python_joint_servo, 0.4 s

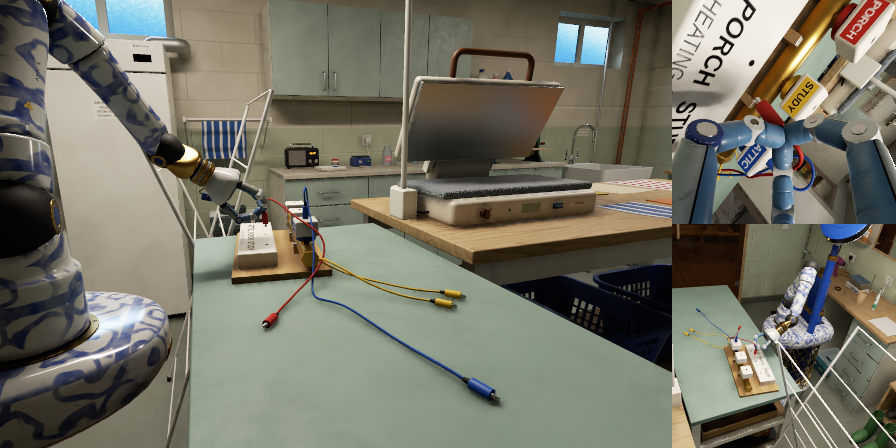R joints -95 20 -39 128 -87 30 132, 437 321 122, 81 7 -58, 57 8 81, 0, tips 0 -7 130, 8 3 133, -8 3 133. Torso joints 494. Base. Camera 302 -601 298, 32 92 -23, 94 -33 -1
arm.servo_j([-1.663, 0.352, -0.688, 2.228, -1.522, 0.532, 2.302])
arm.gripper.move(0.000)
arm.move_thumb(0.000, -0.007, 0.130)
arm.move_index(0.008, 0.003, 0.133)
arm.move_middle(-0.008, 0.003, 0.133)
torso.move(0.494)
base.move(0.000, 0.000, 0.000)

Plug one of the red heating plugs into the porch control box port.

arm.servo_j([-1.655, 0.454, -0.657, 2.169, -1.534, 0.532, 2.235])
arm.move_thumb(0.000, -0.003, 0.128)
arm.move_index(-0.004, -0.002, 0.124)
arm.move_middle(0.003, -0.001, 0.124)
